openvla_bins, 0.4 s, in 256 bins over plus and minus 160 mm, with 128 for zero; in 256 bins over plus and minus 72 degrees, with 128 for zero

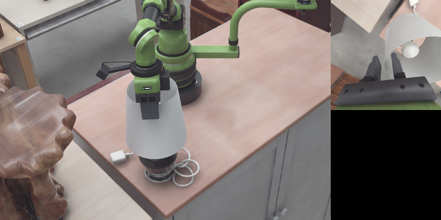R -34 -2 1059, 6 82 56, -1 -56 83, 28. Camera 978, -5 -75 -66

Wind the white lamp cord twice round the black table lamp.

97 116 144 133 189 181 76
